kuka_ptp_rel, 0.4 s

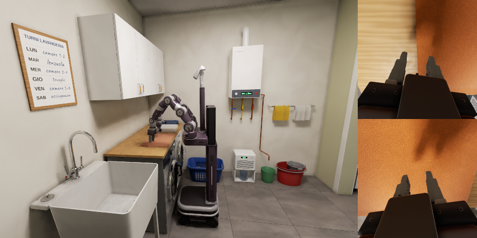R joints 1 34 -5 113 -1 33 -3, 470 -196 952, 8 -1 -100, 6 -100 2, 36. L joints -11 29 6 109 -1 28 -3, 471 112 944, 14 -2 -99, -25 -97 -2, 42. Torso joints 694. Base. Camera -42 1655 1484, 14 -97 -19, -99 -13 -3

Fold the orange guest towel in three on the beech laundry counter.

R: PTP_REL {A1 -12.51, A2 -5.89, A3 2.30, A4 7.26, A5 -2.13, A6 -3.53, A7 15.59}
R: GRIP(43.1)
L: PTP_REL {A1 -0.17, A2 6.31, A3 -1.63, A4 -9.11, A5 -2.04, A6 2.44, A7 9.50}
